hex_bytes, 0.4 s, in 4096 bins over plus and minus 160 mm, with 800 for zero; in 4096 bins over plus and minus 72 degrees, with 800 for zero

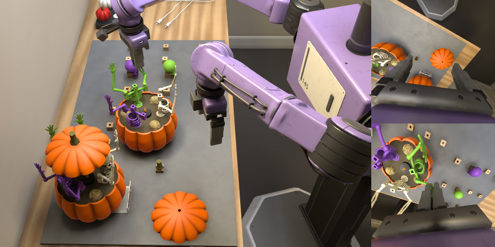R -160 863 979, 3 100 -2, -52 3 85, 7. L 47 808 682, 0 100 0, 25 0 -97, 94. Base. Camera 1100, -1 76 65, 100 2 0

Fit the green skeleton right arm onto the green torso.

8057FE804800800800EEB800800800800800800000800800800
